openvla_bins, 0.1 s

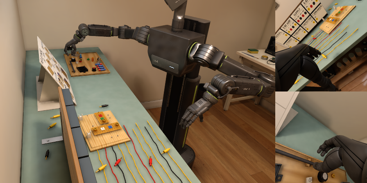R -477 -266 1626, -7 87 48, -99 -1 -13, 25, tips 13 21 105, 20 58 105, 5 59 106, -8 34 56, -18 33 50. L 231 130 967, -7 87 48, 93 -12 35, 81, tips 13 10 103, 18 -89 104, 3 -90 105, -11 -90 102, -24 -88 86. Base. Camera 679, 8 -87 -48

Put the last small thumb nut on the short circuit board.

122 120 146 128 127 128 80 128 128 128 128 128 128 128 128 128 128 128 128 128 128 128 128 128 128 128 128 128 255 128 128 128 128 128 128 128 128 128 128 128 128 128 128 128 128 128 128
